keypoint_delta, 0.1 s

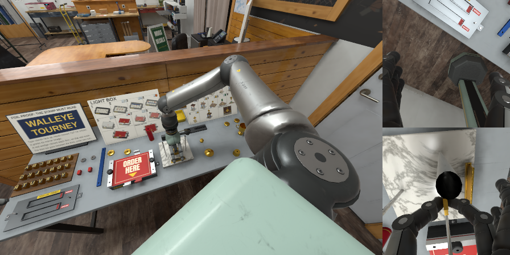R -94 645 401, 3 100 -7, 31 -7 -95, 1, tips 0 -11 144, 23 78 145, 0 7 146, -23 78 145. L -633 442 32, 0 100 0, 70 0 72, 126, tips 0 76 145, 23 -74 147, 0 -74 147, -23 -74 147. Base. Camera 734, 0 75 66, 100 0 0

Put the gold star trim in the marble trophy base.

R500500500499501504501500496t500499500i500500500m500501500r500501500 L500500500
